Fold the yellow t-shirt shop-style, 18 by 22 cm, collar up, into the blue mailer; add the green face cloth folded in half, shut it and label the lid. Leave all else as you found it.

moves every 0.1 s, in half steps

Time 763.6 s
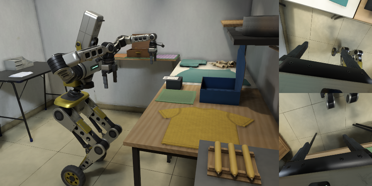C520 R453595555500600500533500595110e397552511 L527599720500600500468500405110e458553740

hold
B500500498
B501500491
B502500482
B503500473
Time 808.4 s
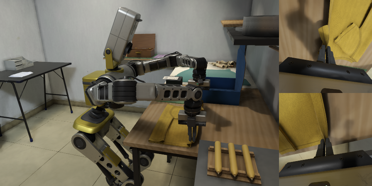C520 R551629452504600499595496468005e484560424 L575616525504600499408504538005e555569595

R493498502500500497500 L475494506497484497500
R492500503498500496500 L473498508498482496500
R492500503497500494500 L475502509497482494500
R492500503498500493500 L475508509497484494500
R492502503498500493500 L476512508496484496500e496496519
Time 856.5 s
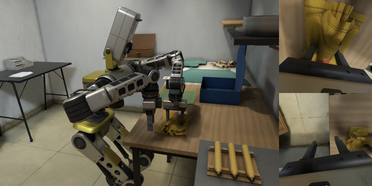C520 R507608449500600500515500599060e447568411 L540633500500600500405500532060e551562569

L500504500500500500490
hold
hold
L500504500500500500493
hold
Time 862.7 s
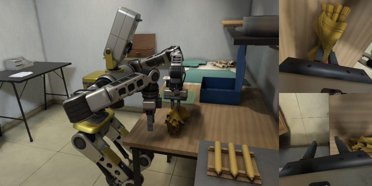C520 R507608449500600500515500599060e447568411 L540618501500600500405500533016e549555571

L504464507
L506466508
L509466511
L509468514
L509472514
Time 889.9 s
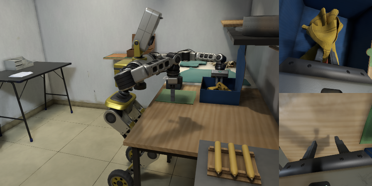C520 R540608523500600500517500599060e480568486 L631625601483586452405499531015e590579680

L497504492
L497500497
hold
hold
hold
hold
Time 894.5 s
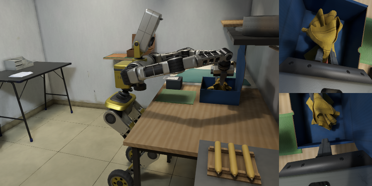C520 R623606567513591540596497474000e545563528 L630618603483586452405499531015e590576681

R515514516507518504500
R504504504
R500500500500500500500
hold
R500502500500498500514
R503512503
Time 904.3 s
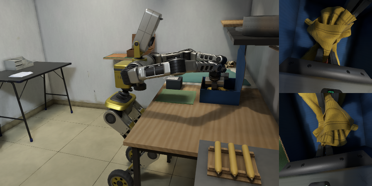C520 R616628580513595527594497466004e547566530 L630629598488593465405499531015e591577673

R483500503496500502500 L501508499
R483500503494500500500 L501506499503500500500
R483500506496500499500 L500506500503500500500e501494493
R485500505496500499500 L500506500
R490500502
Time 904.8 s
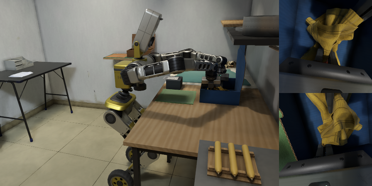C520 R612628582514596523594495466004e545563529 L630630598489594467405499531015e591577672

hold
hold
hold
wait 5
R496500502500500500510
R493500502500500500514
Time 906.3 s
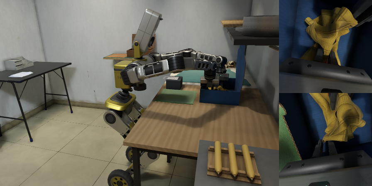C520 R610628581511597521594496466018e545562529 L631630599489595469405499531015e591576672

R497492483495498506500 L505494513503498500500
R498492482495500506500 L506492514504498498500
R498492482495500506500 L506492514
R500494486495498506500 L505494513503500500500
R502496489495500506500 L502496510503500500500
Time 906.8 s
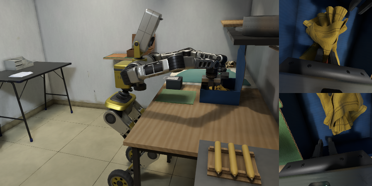C520 R609626576506599516595500468018e545561530 L632628603490595472405499531015e591575673

L502498504
R500500497 L501500501501500499500
hold
hold
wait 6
R500498500500498500507 L500498500
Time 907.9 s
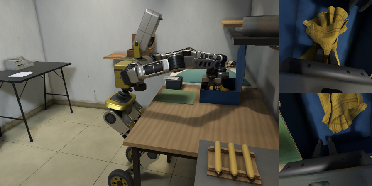C520 R609626576505599515594500467018e545561530 L632628603491596473405500531015e591575673

R507492498504498498500 L500494500496498502500
R513486495508500497509 L500488500492498503500
R515484495510502495500 L500486500492500503500
R515484495510500495507 L499486499492500503500
R517484494511500497500 L499486499492500503500
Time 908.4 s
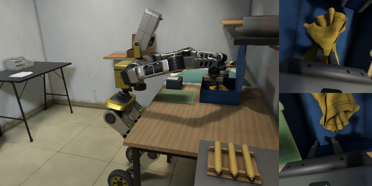C520 R612622575508597522595500468040e545562529 L632625603489594467405499531015e591575675

R517484494511500497504 L501484499492500503500
R515484495510500495500 L501484499492500503500
R518486495510500495504 L500486500492498503500
R518486495511498497500 L500486500492498503500
R518486495511498497504 L499486499492500503500
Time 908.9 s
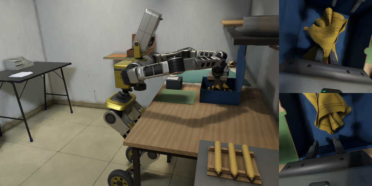C520 R617618573511594531595500468048e545564527 L632621602486590459405499531015e591576677

R518488495510498495500 L499484499492500503500
R518488495510500495504 L500484500489500503500
R518488495511500497500 L500484500489500503500
R517490497510498495500 L500486500492498503500e499494507
R510494498506498497500
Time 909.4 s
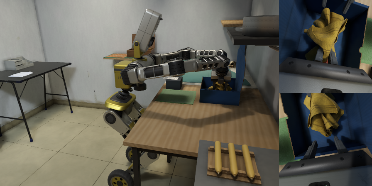C520 R622615572514590541595499469056e546566527 L632617602483586452405499531015e590576680

L500496500
L500500500500500500500
hold
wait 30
R504510501
R507520504
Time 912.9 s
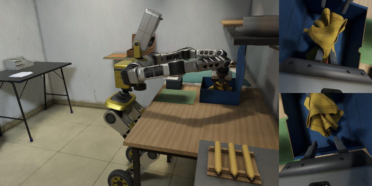C520 R623615572514590541595499469056e546567527 L632617602484586451405499531015e590575680

R507524507
R507520507
R507518510
R509516514
R508514518
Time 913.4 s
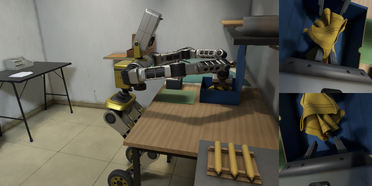C520 R625621575514590541595499469056e548570530 L632617602483586451405499531015e590575680

R508514518
R506510514
R505506510
R503502506
hold
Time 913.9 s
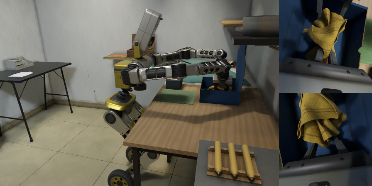C520 R626623578514590541595499469056e550572534 L632617602483586451405499531015e590575680

hold
R500500500500500500489
hold
R499500501
hold
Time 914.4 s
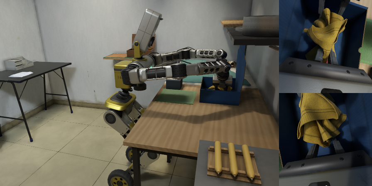C520 R626623578514590541595499469045e550572534 L632617602483586451405499531015e590575680

hold
hold
R501500501500500500489
hold
hold
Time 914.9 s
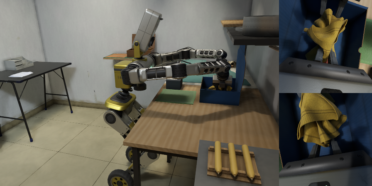C520 R626623578514590541595499469034e550572534 L632617602483586451405499531015e590575680

hold
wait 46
R500500500500500500490
R499500501
R499500501500500500497
hold
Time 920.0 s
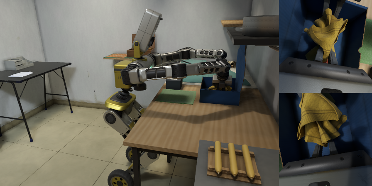C520 R626623579514590541595499469021e550572534 L632617602483586451405499531015e590575680

R500500500500500500490
hold
hold
hold
R499500501500500500495
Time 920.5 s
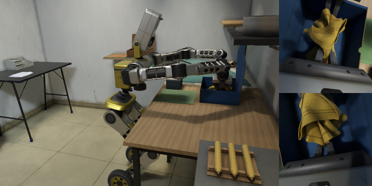C520 R626623579514590541595499469011e550572534 L632617602483586451405499531015e590575680

R497500500500500500495
R497498500
hold
hold
R500500500500500500490
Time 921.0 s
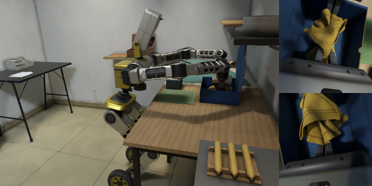C520 R626623579514590541595499469005e549572533 L632617602483586451405499531015e590575680

hold
hold
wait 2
R501486499503500500500 L510496495500496494500
R503474497 L520492491501494487500
R503468497503502500500 L521492489501492484500
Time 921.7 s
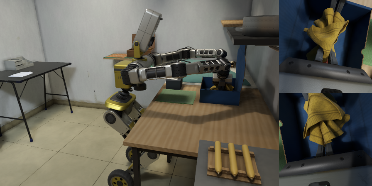C520 R626619578514589542595499469005e549571533 L635616601490587451404505528015e590575680

R500472500504502498500 L520496491501492484500
R500476500504500498500 L518496492501492484500
R501478499504500498500 L518496492501492484500
R501480499 L515498492501492484500
R500484497503502500500e494486497 L513500495500492486500
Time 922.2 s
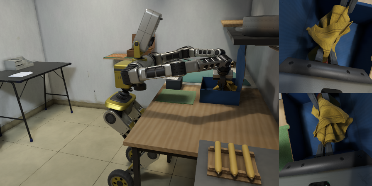C520 R626613578516588545595499468005e549568533 L639615599506587452404518522015e590573680

R500490500506502500500 L511500497501492484500
R500494500 L508500497502492486500
R500498500503500500500 L503502497
R499498499504500498500 L500504500504500498500
R497502500 L499510499504502501500
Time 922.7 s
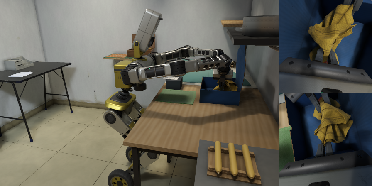C520 R626612578517586548594500467005e548568531 L640615598513588454405525519015e589572681

R494502503 L497514497506502503500
R493504504503500500500 L497518500506500503500
R492506503504500498500 L497522500506500503500
R492510503 L497524500506502503500
R490512505501500499500 L497526500506502503500e501504493
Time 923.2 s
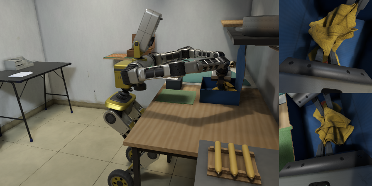C520 R624614580517585550594500467005e547568528 L639621597510590457405521522015e590573679

R490516505504500498500 L496530502506500503500e503502491
R490516505 L494528500504500501500
R493508504 L497520503
R497500500 L500508503503500500500
hold
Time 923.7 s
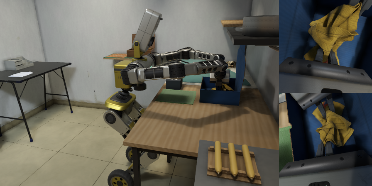C520 R623618581518584551594500467005e546570526 L638625597508591460405518523015e590574678

hold
hold
hold
hold
hold
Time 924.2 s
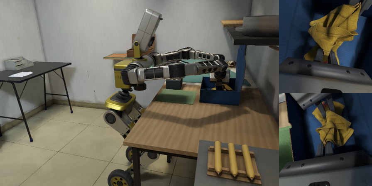C520 R623618580518584551594500467005e546570526 L638625597508591460405518523015e590574677

hold
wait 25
R494496503 L496502504
R490498505 L489504506
R489498503 L486504506503500500500
R487498505 L487504505
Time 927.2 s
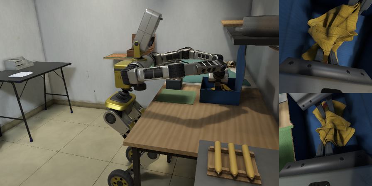C520 R621618581518584551594500467005e545569525 L635626598507591460405518524015e590574679

R487498505 L487504505
R490500505 L487504505501500501500
R490500505 L487504505503500503500
R489500503 L489504503
R489502503 L489504503503500500500
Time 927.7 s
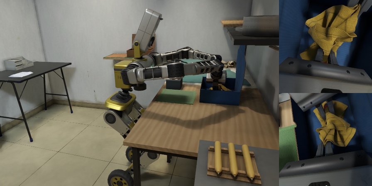C520 R618618583518584551594500467005e544569522 L632627599506592461404516524015e590574681

R490502505 L492506503503500500500
R490502505 L492506503503500503500
R492502503 L489506503504502504500
R492502503 L490506502506502505500
R490502505 L490508502504502507500
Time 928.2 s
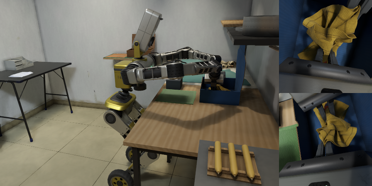C520 R615619584518584551594500467005e543568521 L629628600502593464404512526015e590574681

R490502505 L490508502504502507500
R492504503 L492508503506502505500
R493504502 L493508502506502505500
R492504503 L493508502504502507500
R492504503 L493508502504502507500
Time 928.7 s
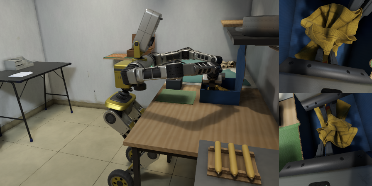C520 R613621585518584551594500467005e542568520 L627630600496595468404505529015e590575679

R493502502 L493508502504502504500
L496508502503502503500
hold
hold
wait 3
L500504500501498501510
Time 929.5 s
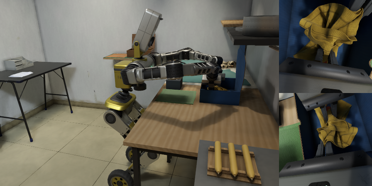C520 R612621585518584551594500467005e542568519 L626630600494595469405503530015e590575678

R497500500 L500504500503500500505
L503504500503500500508
R496500499 L504502498503500500500
R494500500 L504502498503500500517
R494500500 L501502499503500500500
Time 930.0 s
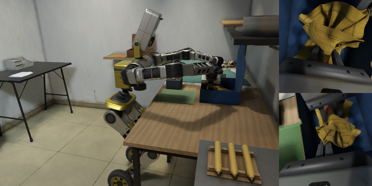C520 R611621586518584551594500467005e541568519 L627631600493596471405502530038e591575676

R496502502 L501502499503500500509
R496502502 L504502498503500500500e501494490
R494500500 L504502498503500500509e501494490
R496500499 L503500500503500500500e501492490
R497500500 L503502500503500500509e500496494
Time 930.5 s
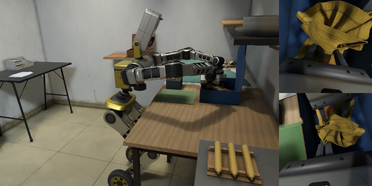C520 R610622586518584551594500467005e541568518 L628631600493596474405501530065e591574674

R496500502 L504502498503500500500
R494500500 L504502498503500500509
hold
R497500500 L503502500503502500509
R496500502 L504502498
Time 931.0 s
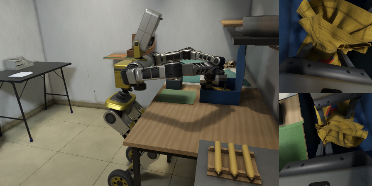C520 R609622586518584551594500467005e540567517 L629631600493597476405501531083e591574672

R494502500 L503502497503500500509
R494502500 L501502499
R496500502 L503502500503500500510
R496500502 L503502500504500498500
L504502498504500498509
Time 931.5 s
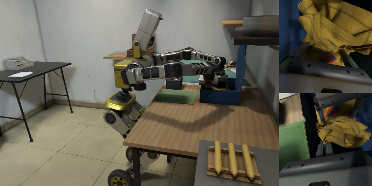C520 R608622586518584551594500467005e539567517 L629631599494598479405500531110e591574670

R496500499 L504502498
R494500500 L503502500501500501500
hold
L501502499
hold
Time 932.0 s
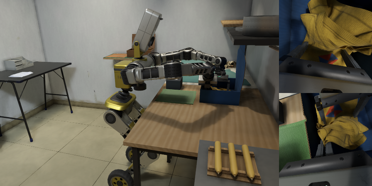C520 R607622586518584551594500467005e539567516 L630632599493598480405499531110e591574668

hold
hold
hold
hold
hold
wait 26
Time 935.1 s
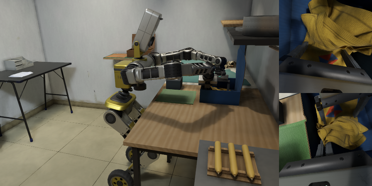C520 R607622586518584551594500467005e539567516 L630632599493598480405499531110e591574668

L501494501
L500484503
L502476504
L502474504
L503470506497500500500
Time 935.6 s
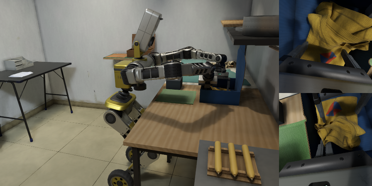C520 R607622586518584552594500467005e539567516 L630626600493598480405499531110e591572669

L502466507496500502500
L503462511493500502500
L506460514493500502500
L505456518494500503500
L506450520494500503500e493478513
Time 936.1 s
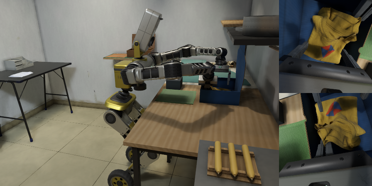C520 R607622586518584552594500467005e539567516 L631615604491596474405499531110e590569673

L508448524493500502500
L509450525493500502500
L506468517
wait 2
L500500500
R500502500
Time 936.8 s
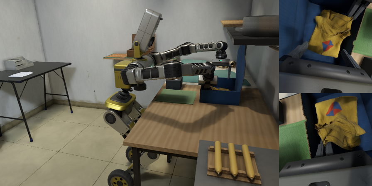C520 R607622586518584551594500467005e539567516 L633607608490595471405500531110e589566676

R498506496496498504500
R496508493492498509500
R496510493489498509500
R496508493489496509500
R497508492490496510500
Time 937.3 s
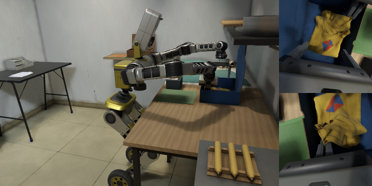C520 R606624585511588546595504469005e541566519 L633607608490595471405500531110e589566676

R497508494490498510500
R497508494490498510500
R497506494490498510500
R497506494490498510500
R496504496489496509500
